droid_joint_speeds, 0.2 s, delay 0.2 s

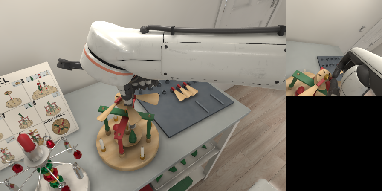R joints -41 5 92 -74 100 63, 550 217 256, 8 -7 -99, 68 -73 10, 0, tips 24 53 154, 26 77 157, 9 64 89, -14 61 79, -31 59 72. Torso joints 395. Base. Camera 188 417 644, 61 -40 -68, -55 -84 1

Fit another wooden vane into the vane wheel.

[-0.01, 0.32, -0.40, -0.29, 0.75, 0.03, 1.00, 0.000, 0.000, 0.000, 0.000, 0.000, 0.000, 0.000, 0.000, 0.000, 0.000, 0.000, 0.000, 0.000, 0.000, 0.000, 0.000, 0.000, 0.000, 0.00]
